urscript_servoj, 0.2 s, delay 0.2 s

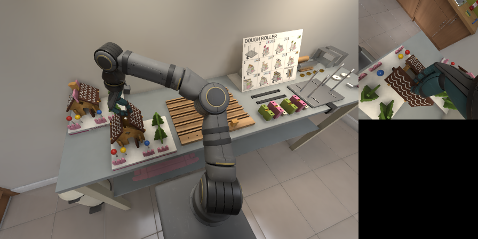R joints 22 58 99 78 -55 95 -28, 426 211 1043, 1 -45 -89, -2 89 -45, 3, tips 12 32 105, 18 48 105, 3 48 105. Torso joints 503. Base. Head -18 52. Camera 11 136 1469, 59 -19 -79, -31 -95 0
servoj([0.3781, 1.0161, 1.7294, 1.3574, -0.9602, 1.6585, -0.4855])
rq_move(245)
set_thumb([0.012, 0.032, 0.105])
set_index([0.018, 0.048, 0.105])
set_middle([0.003, 0.048, 0.105])
set_torso([0.503])
set_base([0.000, 0.000, 0.0000])
set_head([-0.3136, 0.9068])

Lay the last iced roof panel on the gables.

servoj([0.3824, 1.0245, 1.7178, 1.3808, -0.9651, 1.6440, -0.4841])
rq_move(255)
set_thumb([0.013, 0.046, 0.099])
set_index([0.017, 0.040, 0.102])
set_middle([0.004, 0.043, 0.103])
